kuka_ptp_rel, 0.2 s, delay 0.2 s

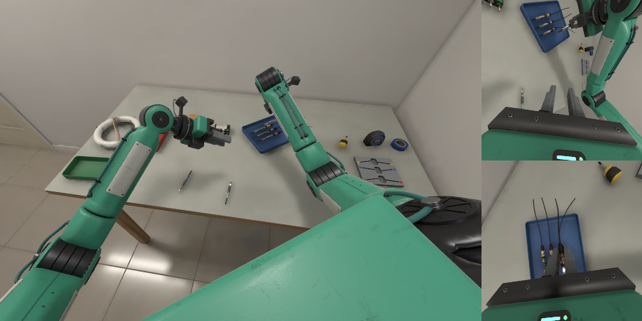R joints 38 24 -8 82 -2 -112 -102, 666 -489 923, 6 -44 -90, -100 -8 -3, 11. L joints 49 3 -49 87 75 -75 -156, 556 -188 1010, -13 -79 -60, -53 -46 72, 24. Torso joints 678. Camera 125 -36 1464, 57 -28 -77, -44 -90 0

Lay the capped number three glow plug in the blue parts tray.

R: PTP_REL {A1 -2.65, A2 -0.28, A3 -0.08, A4 -1.08, A5 0.06, A6 3.35, A7 1.46}
R: GRIP(0.0)
L: PTP_REL {A1 0.00, A2 0.00, A3 0.02, A4 -0.08, A5 0.04, A6 0.00, A7 -0.07}
